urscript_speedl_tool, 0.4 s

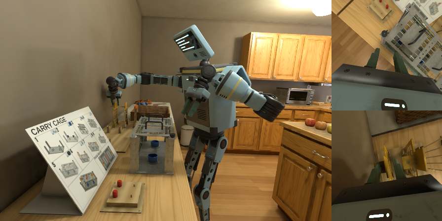R -407 224 1474, -1 87 49, 100 0 1, 34. L 105 148 799, -43 86 -25, -52 -1 86, 40. Base. Camera 1270, 1 17 98, 100 -5 0

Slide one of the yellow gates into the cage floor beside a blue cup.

speedl(in_tool([-0.001, 0.000, 0.001, -0.01, 0.00, 0.02]), a=5) # right
rq_move(254) # right
speedl(in_tool([0.000, 0.000, 0.000, 0.00, 0.00, 0.00]), a=5) # left
rq_move(163) # left
set_base([0.000, 0.000, 0.000])
